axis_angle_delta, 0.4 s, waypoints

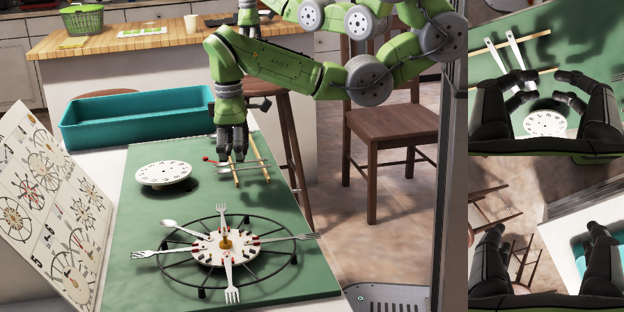R 516 -465 985, 0 0 -100, 0 100 0, 126, tips 18 -74 147, 18 74 147, -18 74 147, -18 -74 147. L 413 264 893, 0 0 -100, -7 100 0, 21, tips 18 19 131, 18 -19 131, -18 -18 131, -18 18 131. Base. Camera 114 1389 1362, 24 -90 -37, -97 -23 -8

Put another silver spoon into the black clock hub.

right position: -0.1 0.0 0.0; index: 0.0 0.0 0.0; middle: 0.0 0.0 0.0; ring: 0.0 0.0 0.0
left position: -0.3 -1.2 0.3; rotation: -0.03 -0.08 1.00 3.8; gripper: 2.1; thumb: 0.0 0.1 0.0; index: 0.0 0.0 0.0; middle: 0.0 0.1 0.0; ring: 0.0 0.0 0.0
base: 0.0 0.0 0.0
